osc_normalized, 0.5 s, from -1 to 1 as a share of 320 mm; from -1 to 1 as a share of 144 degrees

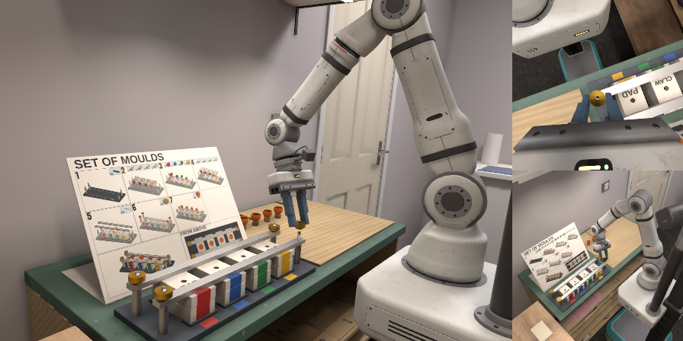R 368 100 1001, -38 10 -92, 25 97 0, 29. Base. Camera -123 848 1286, 64 -75 -18, -75 -66 6

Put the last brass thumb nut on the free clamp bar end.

[-0.004, -0.001, -0.012, 0.001, -0.001, 0.003, 0.60, 0.000, 0.000, 0.000]
